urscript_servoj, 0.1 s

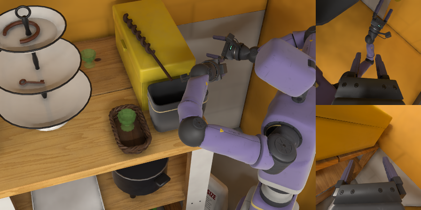R joints 2 97 -26 116 -34 -32 -85, 426 -352 127, 98 -5 -18, 5 -84 54, 68. L joints 113 28 -94 106 -44 34 85, 313 -117 243, -9 -87 -49, 44 -47 77, 35. Torso joints 386. Camera 3 955 1200, 31 -62 -72, -89 -46 1
servoj([0.0436, 1.6885, -0.4609, 2.0187, -0.5989, -0.5660, -1.4915]) # right
rq_move(0) # right
servoj([1.9698, 0.4811, -1.6341, 1.8416, -0.7710, 0.5996, 1.4878]) # left
rq_move(124) # left
set_torso([0.386])

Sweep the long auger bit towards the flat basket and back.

servoj([1.8887, 0.5974, -1.6358, 1.9841, -0.6164, 0.2253, 1.1479]) # left
